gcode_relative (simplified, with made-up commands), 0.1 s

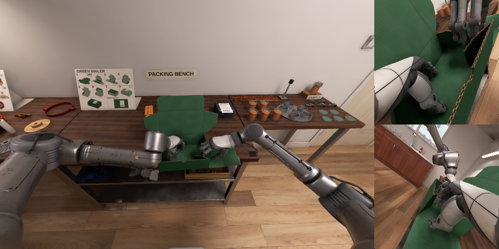R 529 -119 828, -2 42 -91, -4 91 42, 42, tips 14 21 134, 25 79 135, 7 80 135, -12 81 131. L 574 42 798, 1 0 -100, -87 50 -1, 85, tips 10 -1 134, 25 -101 136, 6 -102 135, -12 -102 131. Base. Camera 137 -3 1388, 75 -2 -66, -3 -100 0

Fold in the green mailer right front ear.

T1 G91 G1 X-3.1 Y3.5 Z0.2 A0.0 B0.0 C0.0 S42.8
T2 G91 G1 X0.0 Y0.0 Z0.0 A0.0 B0.0 C0.0 S70.3
